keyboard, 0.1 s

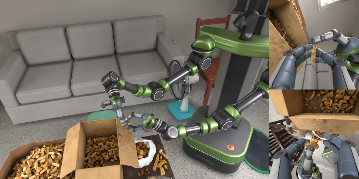R -104 782 754, 20 93 -32, -18 36 92, 48, tips 0 -33 145, 12 32 146, -12 32 147. L -78 782 744, -99 10 10, -6 -94 34, 5, tips 0 11 144, 12 -12 146, -12 -11 146. Camera 1078, -3 60 80, 100 5 0

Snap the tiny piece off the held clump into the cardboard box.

R> a2 q1 x23 thumb 0 3 0 index 0 -3 0 middle 0 -3 0 L> x5
